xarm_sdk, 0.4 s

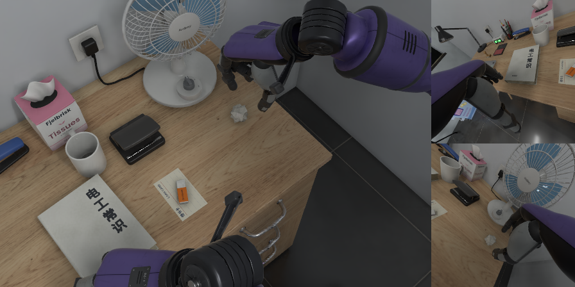R 619 -558 824, -1 0 -100, 82 -57 -1, 46, tips 26 32 217, 27 132 219, 11 76 130, -17 70 115, -38 68 104. L 762 -35 839, 0 0 -100, -100 0 0, 168, tips 26 18 216, 37 -182 218, 7 -183 219, -22 -184 213, -49 -181 180. Camera 582 165 1744, 9 -52 -85, -99 -13 -3
right.set_servo_cartesian([618.7, -557.9, 823.8, -179.6, 0.1, 55.1])
right.set_gripper_position(231)
right.move_thumb(26.4, 32.1, 217.4)
right.move_index(26.9, 131.6, 219.0)
right.move_middle(10.8, 76.5, 129.8)
right.move_ring(-17.3, 70.5, 115.2)
right.move_little(-37.5, 68.3, 104.0)
left.set_servo_cartesian([762.4, -35.4, 839.0, 180.0, -0.1, -89.9])
left.set_gripper_position(850)
left.move_thumb(26.3, 18.5, 216.2)
left.move_index(36.9, -182.4, 218.3)
left.move_middle(7.0, -183.0, 219.2)
left.move_ring(-21.9, -184.0, 212.7)
left.move_little(-49.1, -180.7, 180.0)

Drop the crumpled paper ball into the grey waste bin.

right.set_servo_cartesian([635.5, -546.2, 776.9, -179.8, 0.1, 55.1])
right.set_gripper_position(233)
right.move_thumb(26.3, 32.0, 217.4)
right.move_index(26.8, 131.6, 218.9)
right.move_middle(10.8, 76.5, 130.7)
right.move_little(-37.1, 68.4, 104.1)
left.set_servo_cartesian([762.6, -35.3, 838.6, 180.0, -0.1, -89.9])
